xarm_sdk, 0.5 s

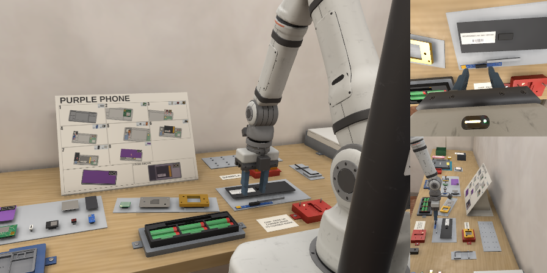R 450 -4 855, 0 1 -100, 1 -100 -1, 46. Camera -317 445 1299, 89 -34 -32, -34 -94 5
arm.set_servo_cartesian([450.1, -4.0, 854.6, -179.4, 0.0, 0.8])
arm.set_gripper_position(354)

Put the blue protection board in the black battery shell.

arm.set_servo_cartesian([452.3, -6.7, 846.5, -179.6, -0.2, 0.8])
